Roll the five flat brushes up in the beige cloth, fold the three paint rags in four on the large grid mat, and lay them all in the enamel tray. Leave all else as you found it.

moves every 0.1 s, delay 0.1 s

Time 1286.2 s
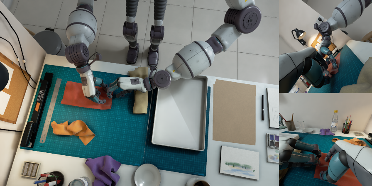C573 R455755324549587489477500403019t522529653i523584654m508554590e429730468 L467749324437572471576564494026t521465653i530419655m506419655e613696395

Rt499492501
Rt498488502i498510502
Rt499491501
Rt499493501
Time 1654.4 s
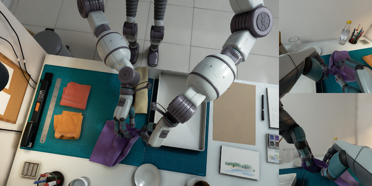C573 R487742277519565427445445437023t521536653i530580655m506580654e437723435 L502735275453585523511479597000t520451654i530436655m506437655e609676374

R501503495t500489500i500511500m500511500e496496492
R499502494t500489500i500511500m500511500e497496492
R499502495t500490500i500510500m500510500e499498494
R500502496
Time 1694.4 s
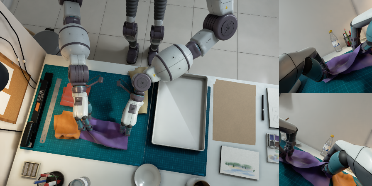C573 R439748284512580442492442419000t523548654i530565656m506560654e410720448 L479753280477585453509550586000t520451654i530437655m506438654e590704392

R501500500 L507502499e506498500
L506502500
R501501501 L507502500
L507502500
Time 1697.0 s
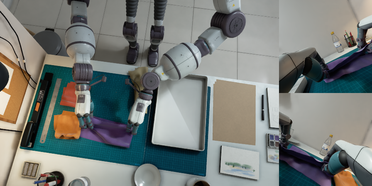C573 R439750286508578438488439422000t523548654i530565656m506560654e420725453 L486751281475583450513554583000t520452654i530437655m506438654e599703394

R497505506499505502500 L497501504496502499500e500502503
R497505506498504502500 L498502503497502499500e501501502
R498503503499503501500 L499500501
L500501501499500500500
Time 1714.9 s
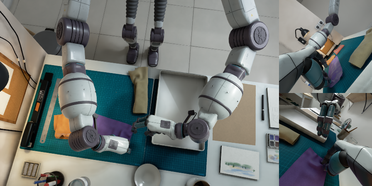C573 R477752263501600501596500473000t521555650i530568653m506568653e428693374 L500734277443580483580550467039t521472653i530412654m506412655e612689367

R500492500502500498500
R500492499501500498500t500493503i500503502m500502502
R499494500501500498500t500496503i500500502m500499502
R499496500t500498502i500498501m500498501
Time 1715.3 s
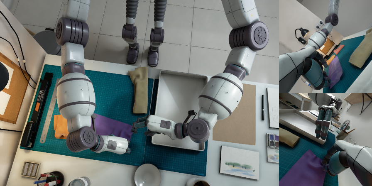C573 R477750264503600503596498473000t521554651i530568654m506568653e428692374 L500734277443580483580550467039t521472653i530412654m506412655e612689367

Rt500503501i500494500m500495500
Rt501504499i499496499m500499500
Rt501510497i499492497m500497499
Rt501509497i499493497m500497499
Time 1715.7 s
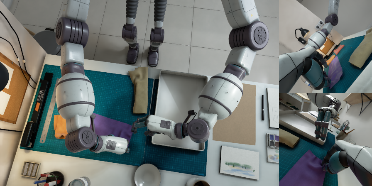C573 R477749264504600504596497473000t521552653i530566655m506566654e428692373 L500734277443580483580550467039t521472653i530412654m506412655e612689367

Rt501504499i500496499m500498500
Rt501502499i500497499m501500500
Ri500497499m500501500
Rt501502499
Rt501503499m500499500
R499500500t501502499i500498499m500501500
R498500501499500501500t501497500i500503500m500504500
R498499501499500502500t500496500
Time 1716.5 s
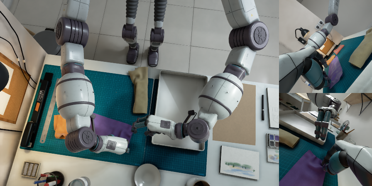C573 R477749264504600504596497473000t521551653i530566655m506565654e428692373 L500734277443580483580550467039t521472653i530412654m506412655e612689367

R498499501499500502500t500492500i500507500m500507500
R497499501499500502500t500496501i500503500m500503501
R496500501499500502500t501495501i500505500m500505501
R497500501499500502500i500502500m500502500
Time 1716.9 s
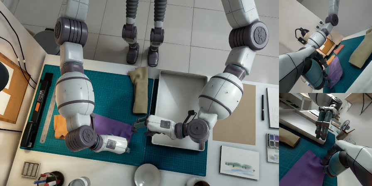C573 R476748264502600502596499473004t521546653i530571655m506570654e426693374 L500734277443580483580550467039t521472653i530412654m506412655e612689367

R497499501498500502500t500495500i500505500m500505500
R498502501t500492500i500507500m500508500
R499506501t500490500i500510500m500510500
R500509500t500489500i500511500m500511500
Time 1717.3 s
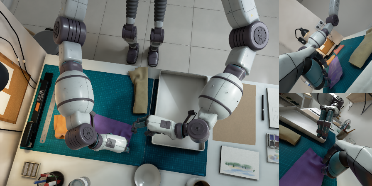C573 R474748264499600500596501473016t521540654i530576655m506577655e424694376 L500734277443580483580550467039t521472653i530412654m506412655e612689367

R500511500t500489500i500511500m500511500
R500511499t500488500i500511500m500511500
R500511500t500490500i500509500m500509500
R500507500i500506500
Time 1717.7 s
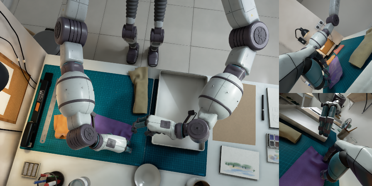C573 R474753264499600500596501473043t521526654i530590655m506591655e426695376 L500734277443580483580550467039t521472653i530412654m506412655e612689367

R500504500m500503500
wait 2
Rt500501500i500499500m500498500
hold
Rt500503500i500497500m500497500
Rt501507499i500497500m500499500
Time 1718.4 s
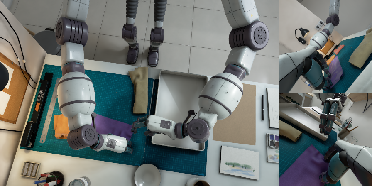C573 R474755264499600500596501473053t521521654i530595655m506595655e426695376 L500734277443580483580550467039t521472653i530412654m506412655e612689367

Rt501512498i500493499m500497499
Rt501513498i500492499m500496499
Rt500511498i500493499m500495499
Rt500505500
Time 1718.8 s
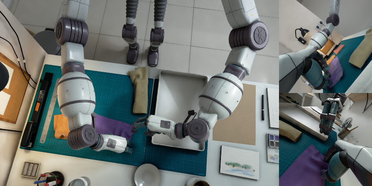C573 R474755264499600500596501473035t522533652i530587654m506591654e426695376 L500734277443580483580550467039t521472653i530412654m506412655e612689367

Ri500498500m500497500
Rt500498501
hold
Rm500499501
hold
Rm500499500
Rt500503499i500498500m500498499
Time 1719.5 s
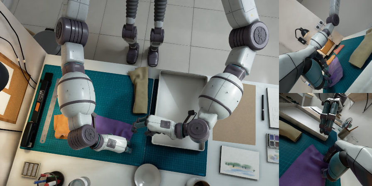C573 R474755264499600500596501473031t522535652i530584654m506587654e426695376 L500734277443580483580550467039t521472653i530412654m506412655e612689367

Rt500507499i500495500m500496499
Rt501511498i500492499m500495499
Rt501512497i500492498m500495499
Rt501510497i500493498m500495499
Rt500506499
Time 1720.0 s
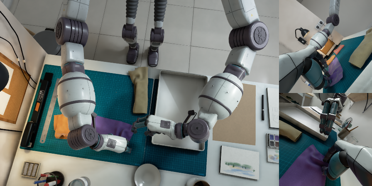C573 R474755264499600500596501473014t523544650i530577653m506582653e426695376 L500734277443580483580550467039t521472653i530412654m506412655e612689367

Rt500504500i500497500m500497500
Rt500503500i500497500m500497500
Rt500504499i500496500m500497500
Rm500497500
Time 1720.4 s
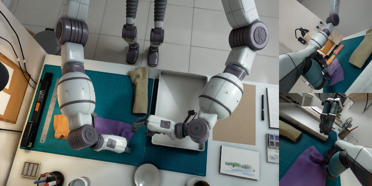C573 R474755264499600500596501473004t523550650i530572652m506578653e426695376 L500734277443580483580550467039t521472653i530412654m506412655e612689367

Rt500504499i500496499m500497500
Rt500503499i500497499
Rt500505499i500496499m500497500
Rt500506499i499495499
hold
Rt500507498i500493498m500497499
Rt500508497
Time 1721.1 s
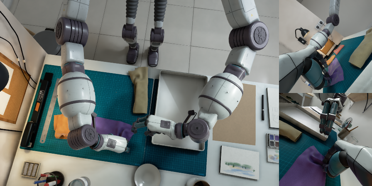C573 R474755264499600500596501473000t523552650i530571653m506572653e426695376 L500734277443580483580550467039t521472653i530412654m506412655e612689367

hold
Ri499493498m500498500
hold
hold
Rt501509497i500492497m500498499
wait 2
R500499500
R500496500
R500494500
R500493500
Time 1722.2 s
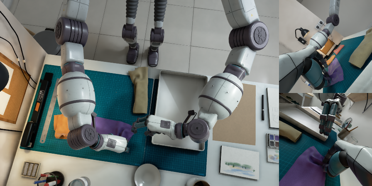C573 R474754264499600500596501473000t523552650i530571653m506570652e426695376 L500734277443580483580550467039t521472653i530412654m506412655e612689367

R500494500
R500494500
R500494500
R500493499
